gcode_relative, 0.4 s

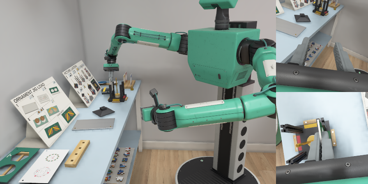R 406 -691 159, 33 37 -87, 75 -66 0, 2. L 609 61 231, -30 -93 -20, -95 31 1, 47. Base. Camera 1156 821 637, -52 -79 -33, -83 56 -5

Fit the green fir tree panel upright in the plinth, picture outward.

T1 G91 G1 X0.6 Y-0.1 Z-40.1 A0.0 B0.0 C0.0 S0.0
